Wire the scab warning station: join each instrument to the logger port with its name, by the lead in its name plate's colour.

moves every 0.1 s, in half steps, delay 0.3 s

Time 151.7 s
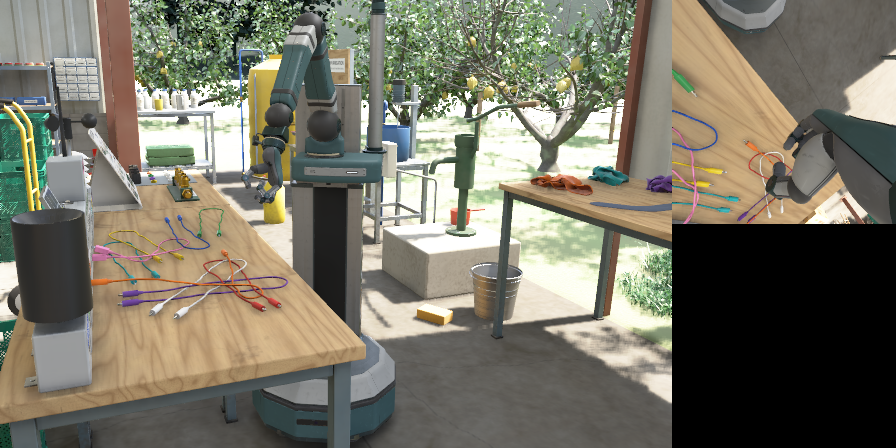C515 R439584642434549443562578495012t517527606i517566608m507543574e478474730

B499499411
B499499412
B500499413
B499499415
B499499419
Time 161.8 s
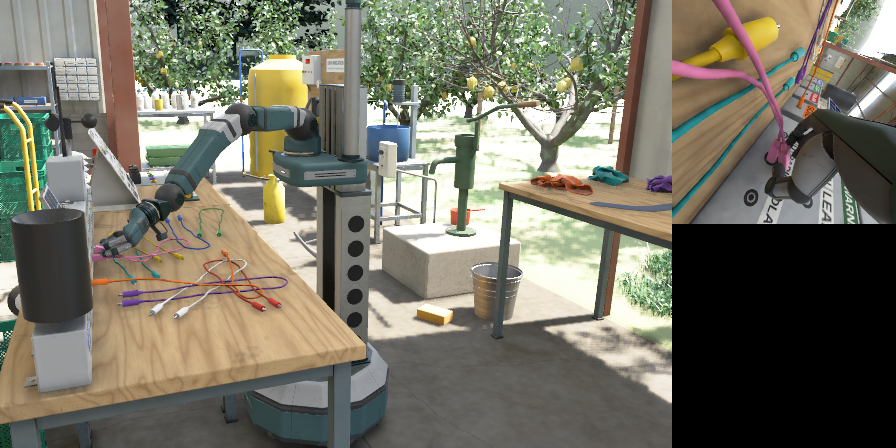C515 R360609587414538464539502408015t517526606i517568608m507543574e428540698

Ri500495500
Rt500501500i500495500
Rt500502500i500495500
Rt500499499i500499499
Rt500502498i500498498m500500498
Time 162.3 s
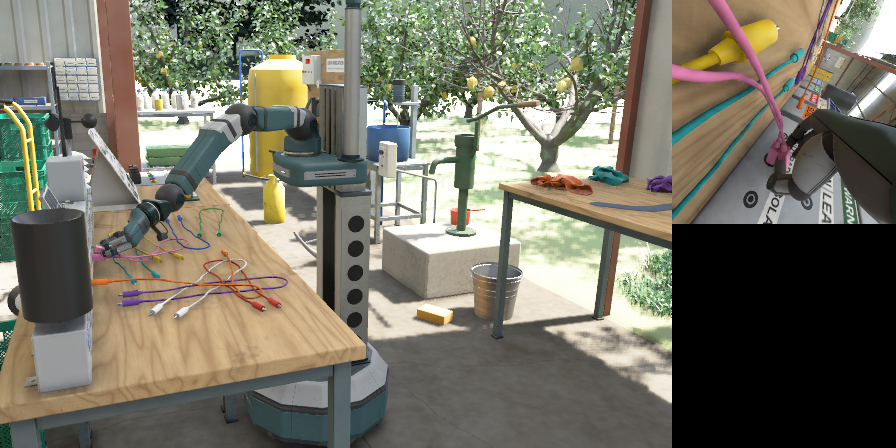C515 R361609586415538464539502408008t517530606i518562608m507543574e428540698

Rt501504497i501496497m500500497
Rt501504498m500500497
Rt501505499i501494498m500500497
Rm500500497
Rt500504498m500500497
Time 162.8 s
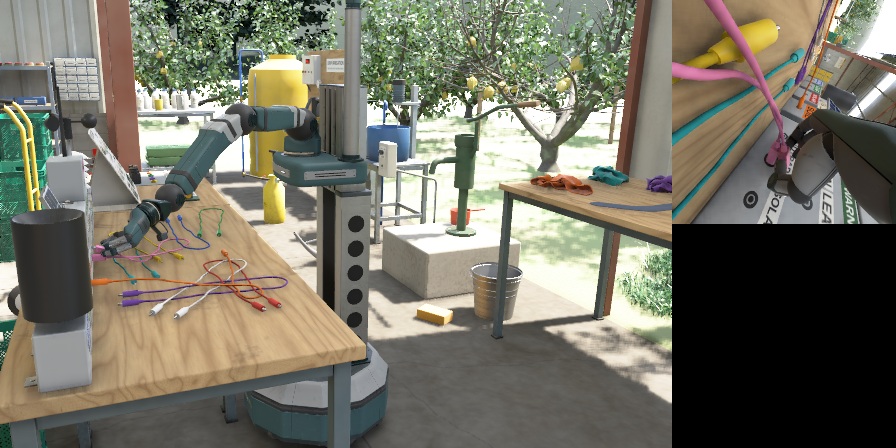C515 R360609586415538464539502408006t517531606i518560607m507543572e428540698

Rm500500497
hold
Rm500500497
hold
Rt500505497i501493496m500501498
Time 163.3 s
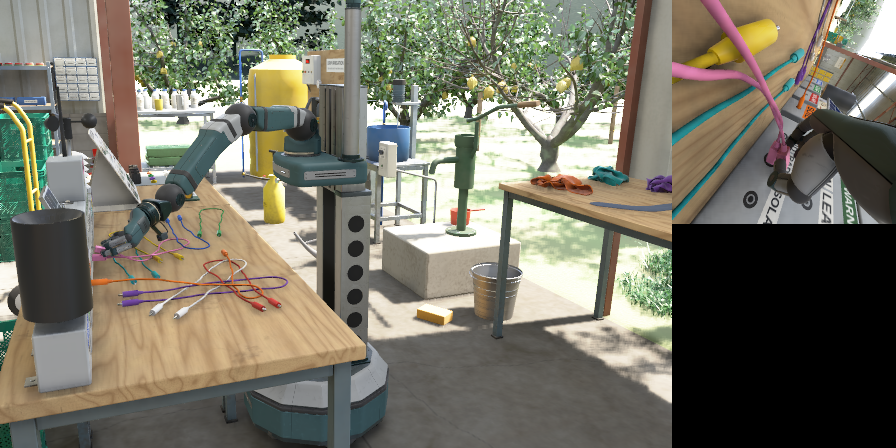C515 R361609586415538464539502408005t518532606i518560608m507543567e428540698

R502496501t500510495i502489494
R505494503t501512494i503487493m500501499
R507492504t501513494i503486493m500501499
R507492504
R504490501m500500499
R504490501
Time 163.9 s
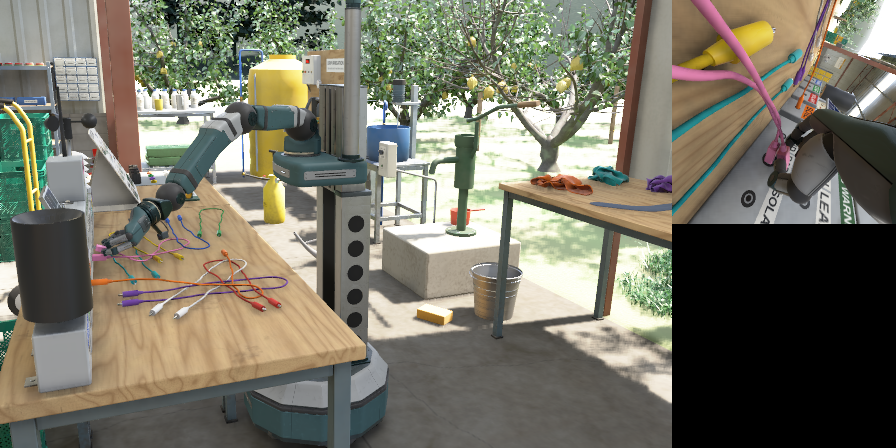C515 R361609587415538464539502408006t518532606i520560608m507545564e428539698

R502474501
R503452502500500500500
R514428504501498498500
R532418509502498497500
R553416518503496492500
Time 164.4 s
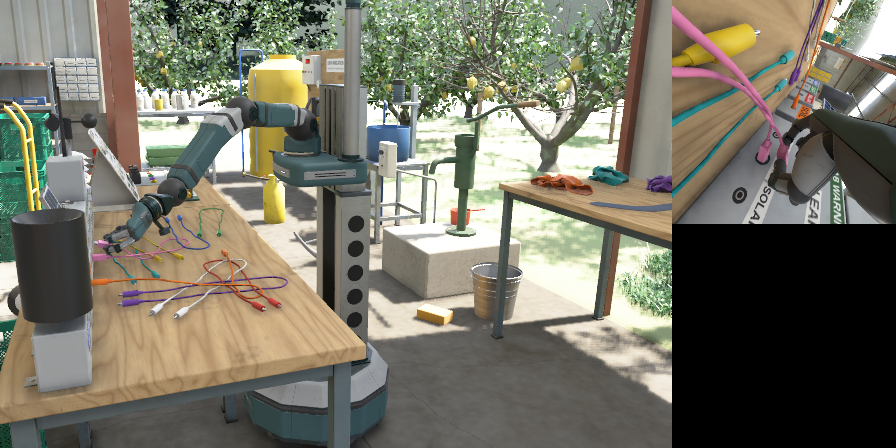C515 R362604587415538464540502408005t518532607i522560609m507545563e429535698

R569422526504496491500
R569420530504498486500
R559412531505500484500
R542402527508502481500
R524396522509506479500
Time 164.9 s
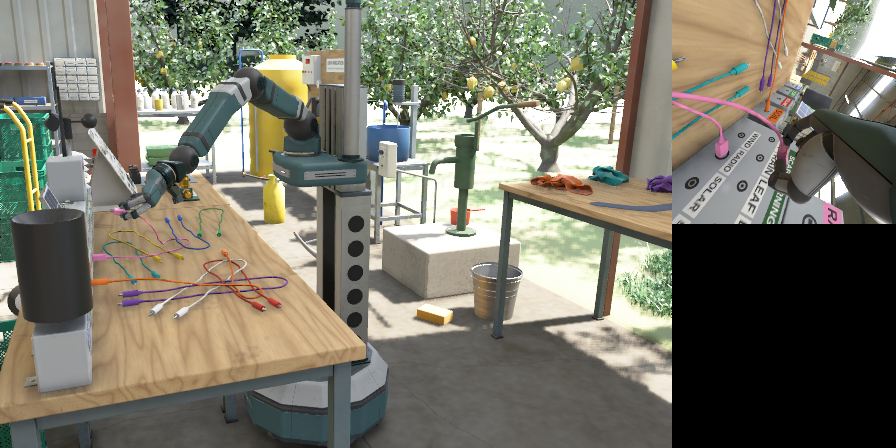C515 R374585591418543462542502409005t518532607i522560609m507545563e434514703

R492394512510510478500t503513493
R462402499510514478500
R430424486508516481500
R415454473507516485500
R423498464503512492500
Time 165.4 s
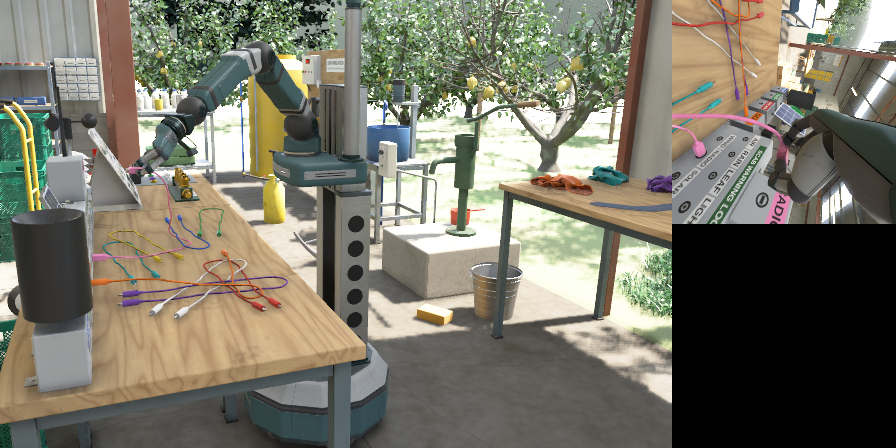C515 R380560596425558469538501408005t518532607i522560609m507545563e441496713

R445536467
R469560485500502500500
R484564506499502502500
R494558517
R498544518
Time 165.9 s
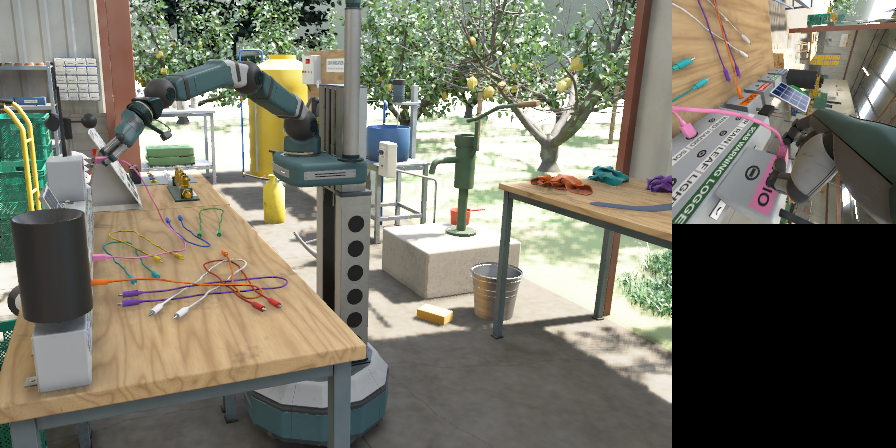C515 R364557590428566479529501404005t519532607i522560609m507545563e433510706

R501526510
hold
hold
R500500500
hold
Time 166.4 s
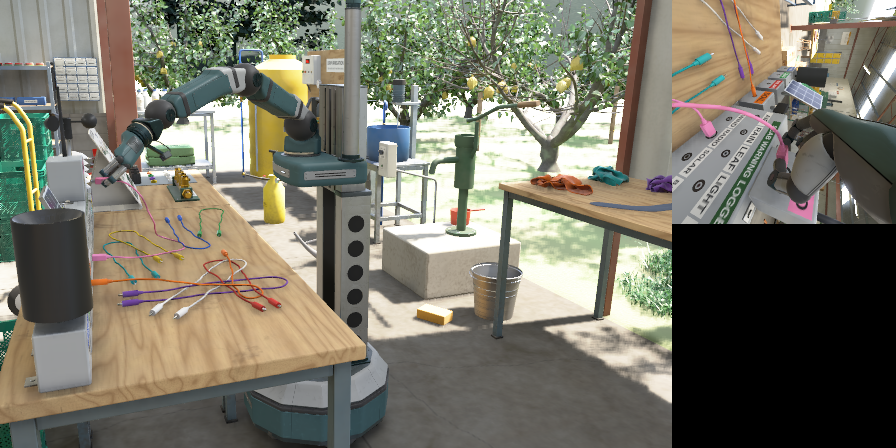C515 R362569593427565479528501404005t519532607i522560609m507545563e431511706

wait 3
Rt503513493i499486491
R497500501498502499500
R496498499494504498500
R491498499491504499500
R489498498489504498500
R488498500491504499500
R489498498
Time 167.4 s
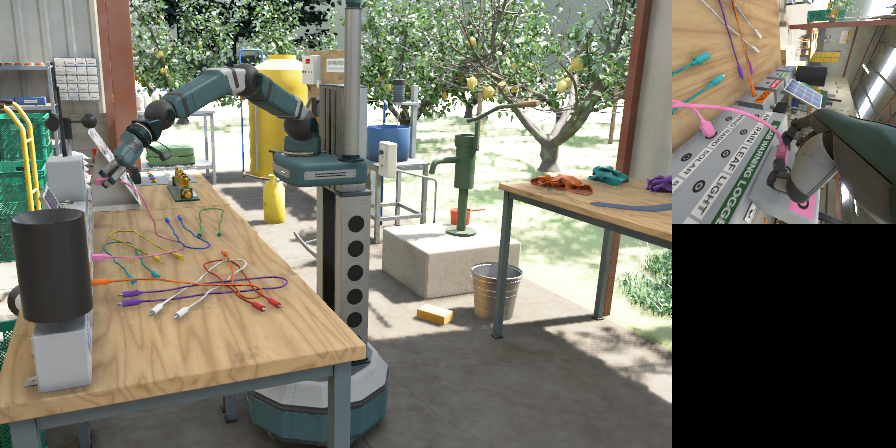C515 R362569593428566479527499404005t519532607i523560609m507545563e431512706

R491498499497502501500
R492500497
R492500497t504513493
R494500498
R494500498498500503500
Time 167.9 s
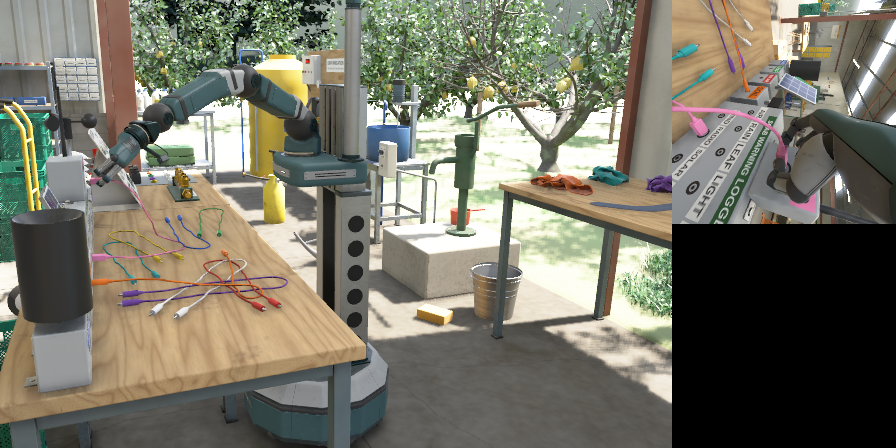C515 R359568592427565477525493403005t519532607i523560609m507545563e430513706

R496500499496498509500
R496500502495494516500
R498498503495494518500
R498498503494494520500
R499498502494494520500
